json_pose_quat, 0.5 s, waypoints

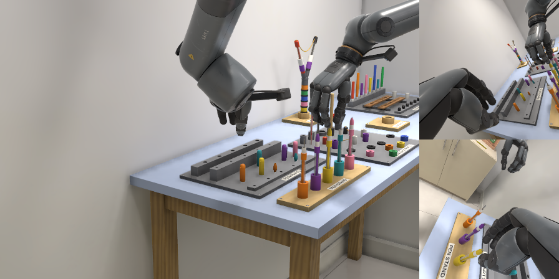R 401 -210 159, 3 -5 -100, 48 88 -3, 19, tips 17 29 124, 25 64 125, 6 64 125, -13 41 66. L 487 87 207, 17 -48 -86, -50 71 -50, 14, tips 17 -32 124, 25 -62 124, 6 -62 125, -14 -63 121. Camera -12 1062 491, 48 -83 -28, -87 -50 -1
{"right": {"position": [0.401, -0.210, 0.159], "rotation": [0.022, 0.247, 0.969, -0.021], "gripper": 0.019, "thumb": [0.017, 0.029, 0.124], "index": [0.025, 0.064, 0.125], "middle": [0.006, 0.064, 0.125], "ring": [-0.013, 0.041, 0.066]}, "left": {"position": [0.487, 0.087, 0.207], "rotation": [0.012, -0.275, 0.924, -0.265], "gripper": 0.014, "thumb": [0.017, -0.032, 0.124], "index": [0.025, -0.062, 0.124], "middle": [0.006, -0.062, 0.125], "ring": [-0.014, -0.063, 0.121]}}

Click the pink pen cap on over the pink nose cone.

{"right": {"position": [0.444, -0.256, 0.168], "rotation": [0.018, 0.381, 0.924, -0.013], "gripper": 0.022, "thumb": [0.017, 0.027, 0.124], "index": [0.025, 0.066, 0.125], "middle": [0.006, 0.066, 0.125], "ring": [-0.013, 0.040, 0.066]}, "left": {"thumb": [0.017, -0.031, 0.123], "index": [0.025, -0.062, 0.125], "middle": [0.006, -0.063, 0.125], "ring": [-0.014, -0.062, 0.121]}}
